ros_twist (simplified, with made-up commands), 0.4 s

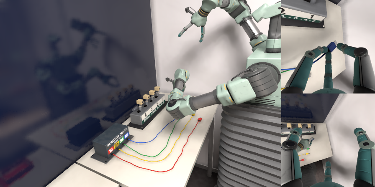R 471 -115 564, 65 -35 -68, -45 -89 3, 142, tips 0 -82 147, 71 41 147, -71 41 147. L 572 -95 155, 45 -54 -71, 44 -56 71, 21, tips 0 35 147, 9 -4 148, -9 -4 148. Base. Camera -29 975 630, 63 -69 -36, -76 -64 -11

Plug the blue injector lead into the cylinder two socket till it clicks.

right_twist: {linear: {x: 0.000, y: 0.001, z: 0.000}, angular: {x: 0.00, y: 0.00, z: 0.00}}
right_gripper: {position: 0.142}
right_thumb: {thumb_x: 0.000, thumb_y: 0.000, thumb_z: 0.000}
right_index: {index_x: 0.000, index_y: 0.000, index_z: 0.000}
right_middle: {middle_x: 0.000, middle_y: 0.000, middle_z: 0.000}
left_twist: {linear: {x: 0.004, y: 0.049, z: 0.036}, angular: {x: 0.02, y: -0.03, z: 0.48}}
left_gripper: {position: 0.006}
left_thumb: {thumb_x: 0.000, thumb_y: 0.000, thumb_z: 0.000}
left_index: {index_x: 0.000, index_y: 0.000, index_z: 0.000}
left_middle: {middle_x: 0.000, middle_y: 0.000, middle_z: 0.000}
cmd_vel: {linear: {x: 0.000, y: 0.000}, angular: {z: 0.000}}
